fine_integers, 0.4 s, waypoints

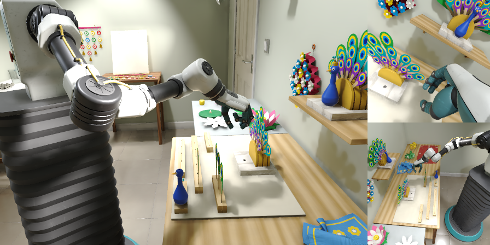R 447 -472 1015, 19 10 -98, 81 -58 10, 20, tips 15 29 124, 24 65 125, 6 64 125, -10 40 66, -21 39 59. Base. Camera -149 -1041 1332, 53 77 -35, 82 -57 -4
44662,-47186,101539,27717,14380,3349,2041,1475,2915,12409,2415,6464,12548,635,6448,12546,-989,3997,6572,-2150,3939,5943,0,0,0

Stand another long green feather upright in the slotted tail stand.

39501,-42957,97554,26941,14106,125,2039,1473,2925,12409,2383,6538,12516,632,6490,12553,-992,3999,6526,-2128,3939,5948,-6,-14,0
